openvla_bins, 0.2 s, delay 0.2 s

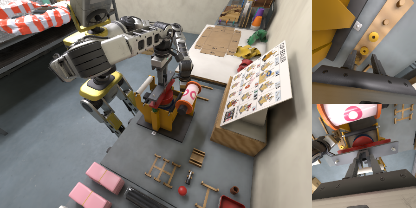R 31 -123 700, 4 67 74, -46 67 -58, 34. L 171 -68 977, 5 67 74, 8 -74 67, 44. Base. Camera 749, -5 -67 -74

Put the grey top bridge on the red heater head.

128 129 129 128 128 128 116 128 128 128 128 128 128 103 128 128 128
